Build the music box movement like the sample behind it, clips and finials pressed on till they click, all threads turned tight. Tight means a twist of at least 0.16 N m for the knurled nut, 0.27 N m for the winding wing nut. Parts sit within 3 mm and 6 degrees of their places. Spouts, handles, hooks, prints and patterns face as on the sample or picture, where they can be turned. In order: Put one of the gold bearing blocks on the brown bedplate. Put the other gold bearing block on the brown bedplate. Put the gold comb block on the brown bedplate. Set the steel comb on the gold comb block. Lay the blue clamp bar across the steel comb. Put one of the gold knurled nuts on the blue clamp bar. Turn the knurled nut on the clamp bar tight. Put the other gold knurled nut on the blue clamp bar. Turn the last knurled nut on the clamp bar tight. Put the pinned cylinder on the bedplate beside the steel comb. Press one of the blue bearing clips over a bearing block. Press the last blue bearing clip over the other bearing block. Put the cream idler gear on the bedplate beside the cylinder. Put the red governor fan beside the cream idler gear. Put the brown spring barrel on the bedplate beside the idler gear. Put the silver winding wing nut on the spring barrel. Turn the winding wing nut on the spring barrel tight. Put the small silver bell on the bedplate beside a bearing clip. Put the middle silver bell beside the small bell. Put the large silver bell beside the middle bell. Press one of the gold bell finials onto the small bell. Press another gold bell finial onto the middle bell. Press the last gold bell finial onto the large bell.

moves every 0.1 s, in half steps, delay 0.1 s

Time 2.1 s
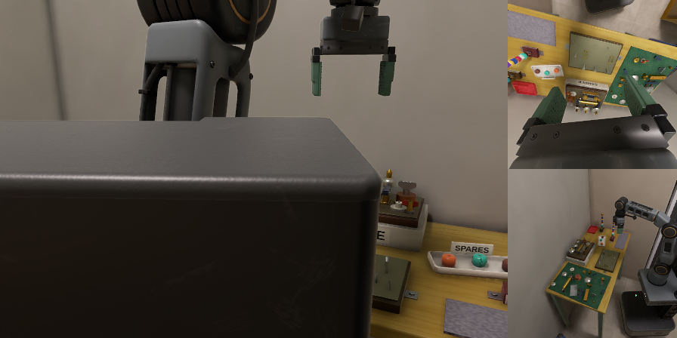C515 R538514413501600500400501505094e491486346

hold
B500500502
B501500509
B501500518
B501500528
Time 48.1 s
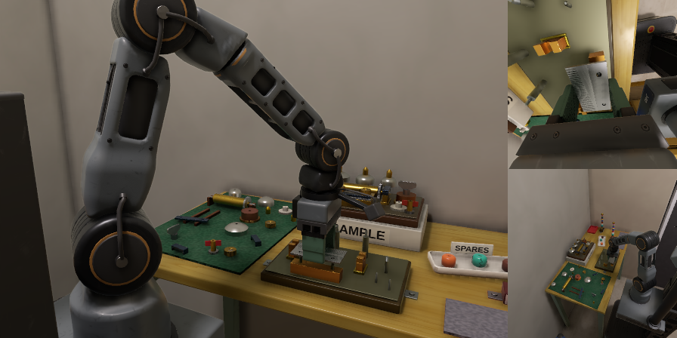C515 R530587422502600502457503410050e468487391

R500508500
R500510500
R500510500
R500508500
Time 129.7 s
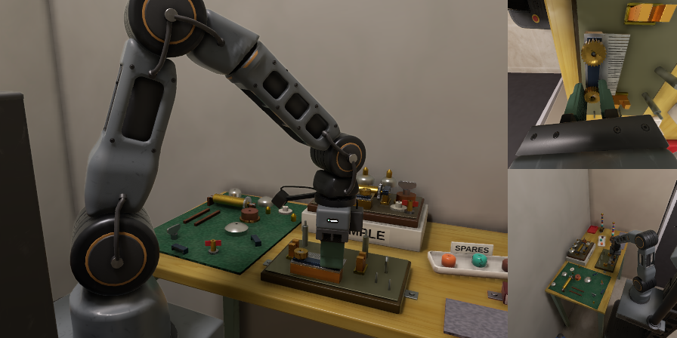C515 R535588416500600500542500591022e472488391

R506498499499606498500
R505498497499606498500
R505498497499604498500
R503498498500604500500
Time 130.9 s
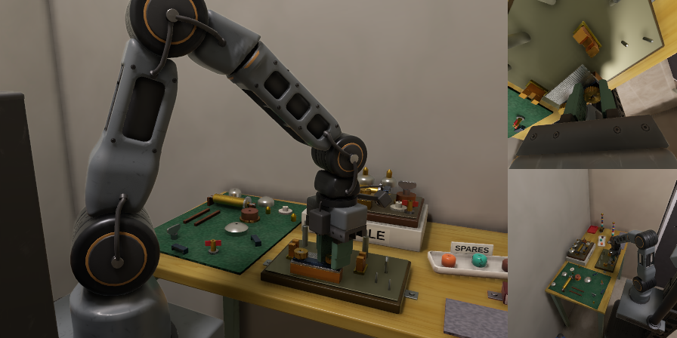C515 R536588415501600501554500416032e472488391

hold
hold
hold
R500500500500456500500
R500500500500414500500
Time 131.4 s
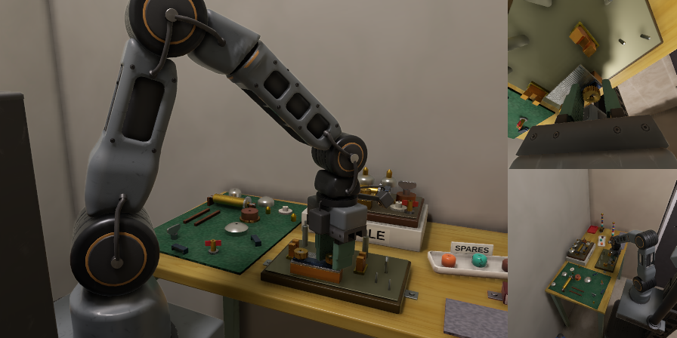C515 R536588415501600500564500423032e472488391

R500500500500398500500
R500500500500396500500
R500500500500394500500
R500500500500394500500
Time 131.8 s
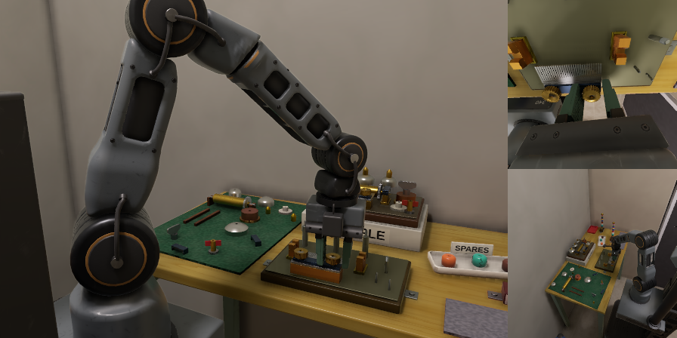C515 R536588416501600500599499490032e472488391

R500500500500394500500
R500500500500394500500
R500500500500396500500
R500500500500396500500
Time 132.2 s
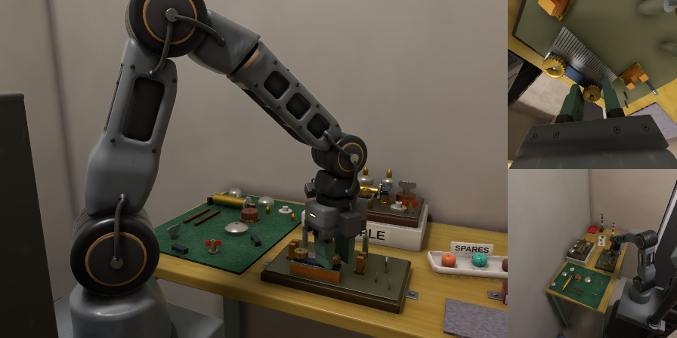C515 R536588416501600500577499563032e472488391

R500500500500394500500
R500500500500396500500
R500500500500396500500
R500500500499394498500
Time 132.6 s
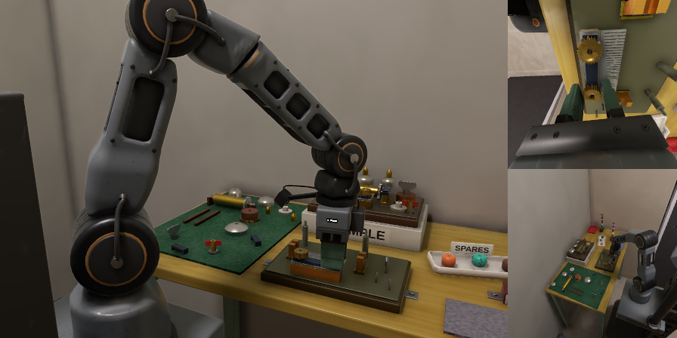C515 R536588416501600500510500600032e472488391

R500500500499396498500
R500500500500396500500
R500500500498396501500
R500500500498394501500
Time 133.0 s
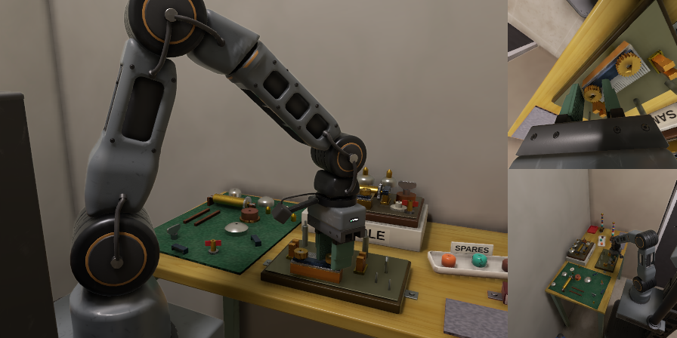C515 R536588415501600500437501578032e472488391

R500500500500394500500
R500500500500396500500
R500500500500396500500
R500500500500396500500
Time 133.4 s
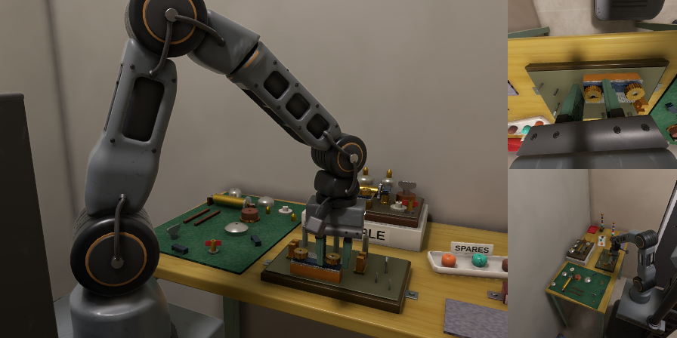C515 R536588416501600500401501510032e472488391

R500500500500396500500
R500500500500394500500
R500500500500394500500
R500500500500394500500
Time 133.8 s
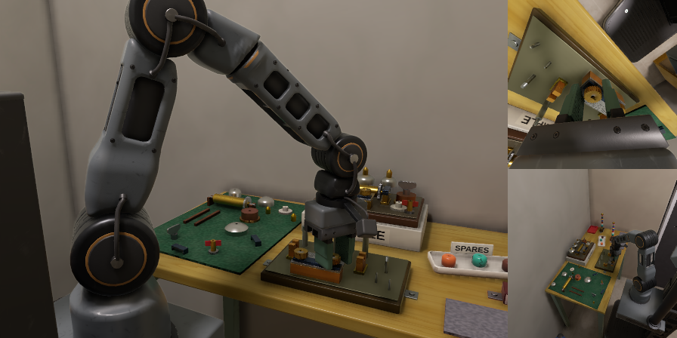C515 R536588416501600500422501437032e472488391

R500500500500394500500
R500500500499394498484
R500500500499394498500
R500498500500402500500
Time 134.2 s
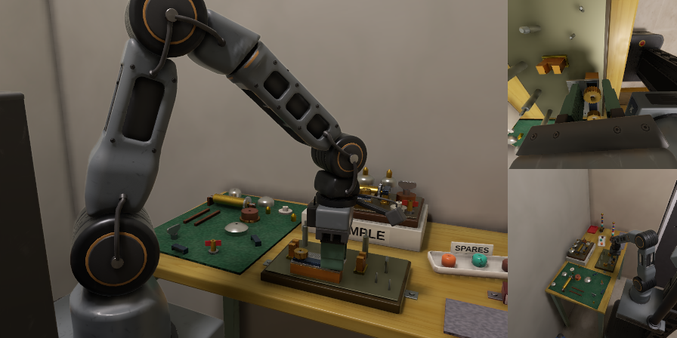C515 R536588415501600500489500401032e472488391

R500498500500438500500
R500500500500478500500
hold
hold
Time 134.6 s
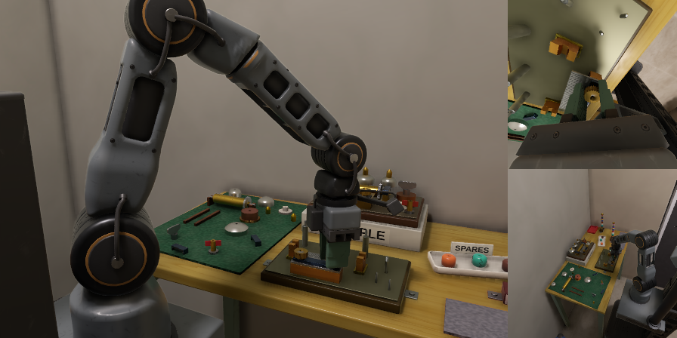C515 R536588416501600500517500401022e472488391

hold
R500500500498500501490
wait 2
R502500499500544500500
R502500499500588500500
R500500500500604500500
R500500500500606500500
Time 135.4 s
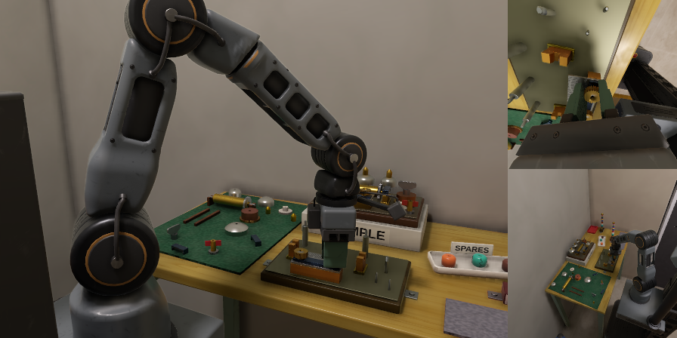C515 R536588416501600500476500403022e472488391

R500500500500604500500
R500500500500604500500
R501500502500606500500
R501500502500606500500
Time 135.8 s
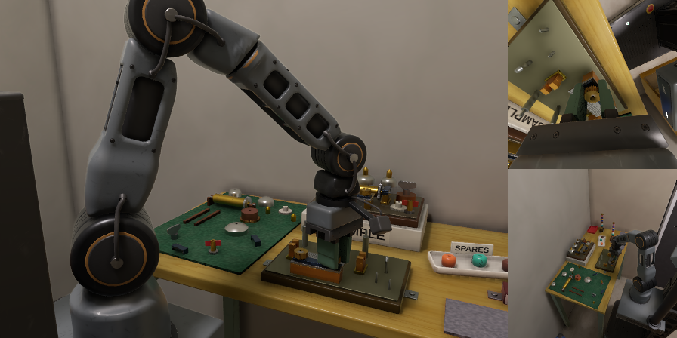C515 R536588415501600500415501448022e472488391

R501500502500606500500
R503500501502604499500
R503500501502604499500
R503500501502606499500
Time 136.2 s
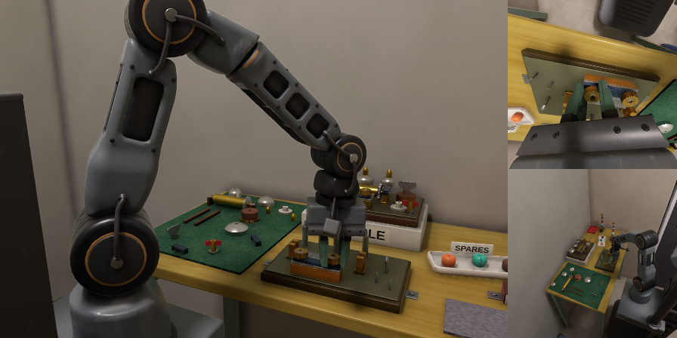C515 R535588415501600500401501514022e472488391

R504500502502606499500
R504500502502606499500
R506500501502604499500
R506500501501604497500
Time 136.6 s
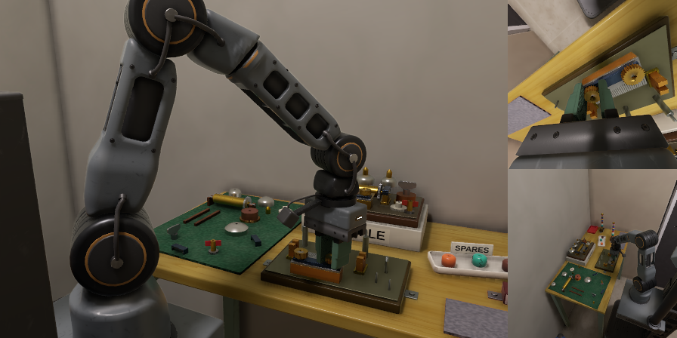C515 R535588415500600500448500585022e472488391

R506500501501606497500
R504500500501604497500
R504500500499604498500
R504500500499606498500
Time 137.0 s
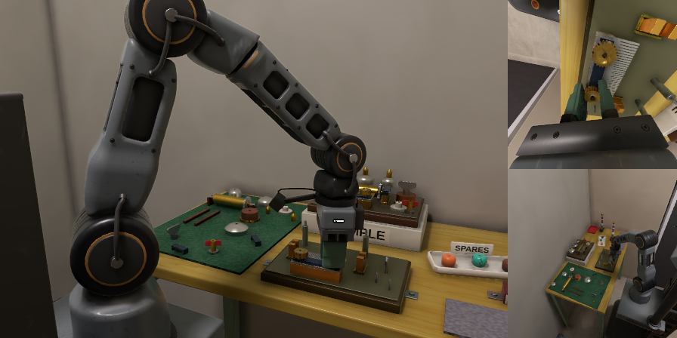C515 R535588416500600500523500597022e472488391

R506500499499606498500
R506500499499604498500
R505500497499606498500
R503500498499606498500
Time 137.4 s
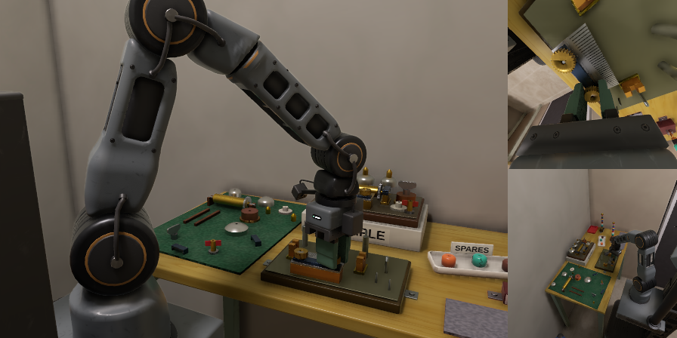C515 R535588416500600500585500552022e472488391

R503500498499604498500
R503500498499606498500
R503500498499604498500
R502500496499604498510
